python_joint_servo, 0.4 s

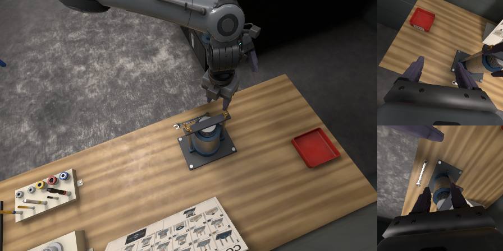R joints 116 29 -122 91 -71 22 -141, 542 -204 244, 0 0 -100, 94 35 0, 48. L joints 112 -2 -111 102 -72 -23 12, 514 -62 244, 64 -3 -77, -5 -100 0, 77. Torso joints 451. Base. Camera 794 -456 821, -38 20 -90, 59 81 -7
right.servo_j([2.031, 0.506, -2.124, 1.588, -1.245, 0.390, -2.466])
right.gripper.move(0.048)
left.servo_j([1.947, -0.042, -1.934, 1.784, -1.265, -0.395, 0.212])
left.gripper.move(0.077)
torso.move(0.451)
base.move(0.000, 0.000, 0.000)

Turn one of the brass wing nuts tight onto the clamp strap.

right.servo_j([2.004, 0.442, -2.161, 1.405, -1.240, 0.446, -2.580])
left.servo_j([1.946, -0.043, -1.934, 1.781, -1.264, -0.395, 0.211])
